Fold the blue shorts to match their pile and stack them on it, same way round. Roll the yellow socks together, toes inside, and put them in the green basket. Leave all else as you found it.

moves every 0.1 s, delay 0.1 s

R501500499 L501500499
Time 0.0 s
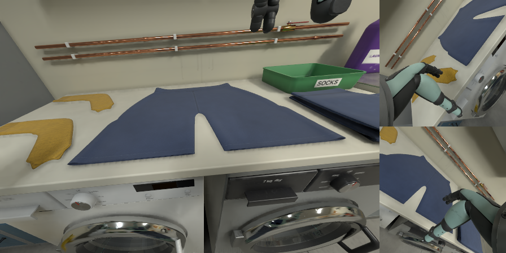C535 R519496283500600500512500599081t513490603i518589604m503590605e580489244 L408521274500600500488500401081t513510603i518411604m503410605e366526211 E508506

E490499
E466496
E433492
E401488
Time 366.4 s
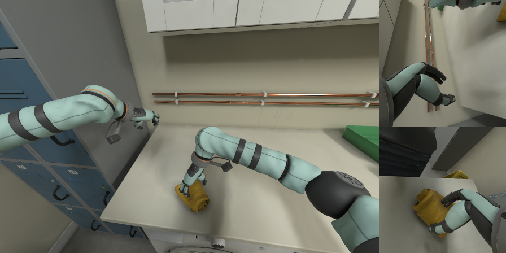C533 R503609316515599507412517456062t512505605i518580605m504579604e573568284 L457564353479582554412507454039t512487605i518435605m503435606e382539284 E515524

R505504501496500509500t500493500i500507499m499508500
R505504501496500508500
R504503501496500509500t500495499i500504499m499506500
R503504501495500510500t500497500
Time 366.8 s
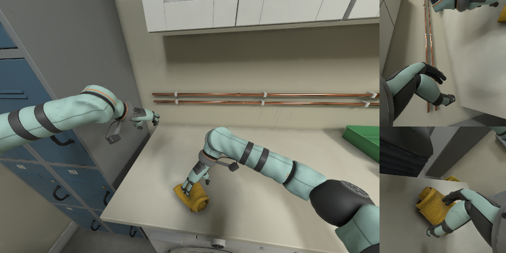C533 R504611317503600501411503455073t512500605i518585604m503585604e576574282 L457564353479582554412507454039t512487605i518435605m503435606e382539284 E515524

R503505501494500512500i500501501m500502501
R502506501493500515500i500499501m500499501
R502505501492500516500i500497501m500497501
R503503501492500515500t500502500i500495501
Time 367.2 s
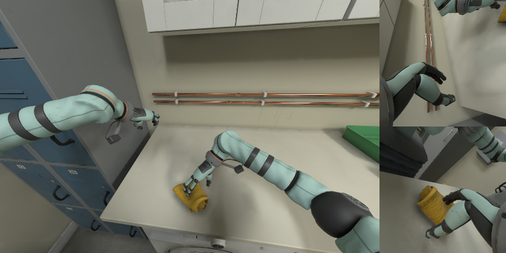C533 R504613317481598490413479456076t512497605i518586605m503586605e577581279 L457564353479582554412507454039t512487605i518435605m503435606e382539284 E515524

R504500501493500515500i500493501m500495500
R504498502493501515500t501504500m500495500
R504498503494501512500t500504500i500495500m500495500
R504499502496500509500t500504500i500496500m500495500
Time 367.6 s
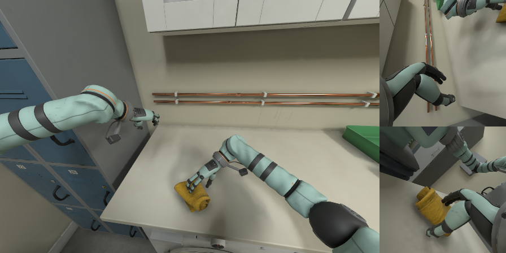C533 R505612318461590480419456461066t513501605i518579606m503581605e577587277 L457564353479582554412507454039t512487605i518435605m503435606e382539284 E515524

R504500501498499506500t500504500i500496500m500495500
R504501500498500503500t500504500i500496500m500495500
R503502500t500504500i500496500m500495500e497504499
R501502499501500498500t500503500i500496500m500495500
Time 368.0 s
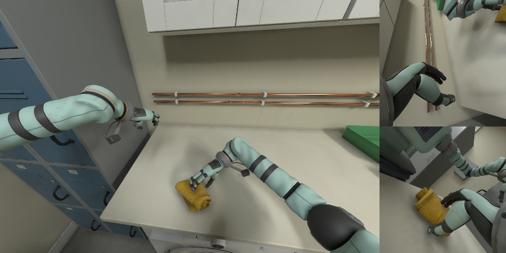C533 R506612319455587478422450462057t513505605i518574605m503575605e576588276 L457564353479582554412507454039t512487605i518435605m503435606e382539284 E515524

R500503499503500495500t500503500i500496500m500495500
R499503499504500493500t500503500i500496500m500495500
R499502498504500493500t500503500i500496500m500496500
R500502498503500494500t500503500i500498500m500499500
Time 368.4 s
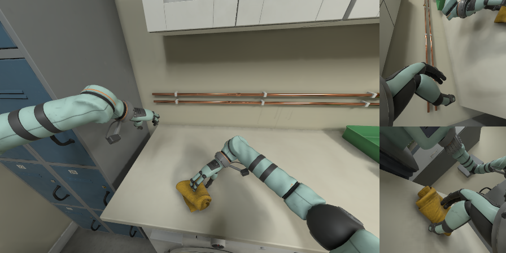C533 R506613319463591482418459460049t513509605i518571605m503569605e576587277 L457564353479582554412507454039t512487605i518435605m503435606e382539284 E515524

Rt501516498i500489499m500494499
Rt500502500i500498500m500499500
Rt501515498i500489499m500493499
Rt500494500i500503500m500502500
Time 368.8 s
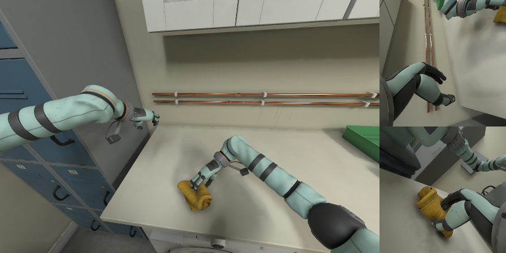C533 R506614319466592483417462459037t513516604i518566605m503566605e577587277 L457564353479582554412507454039t512487605i518435605m503435606e382539284 E515524

hold
Rt499490500i500505500
Rt500495500i500503500
Rm500501500
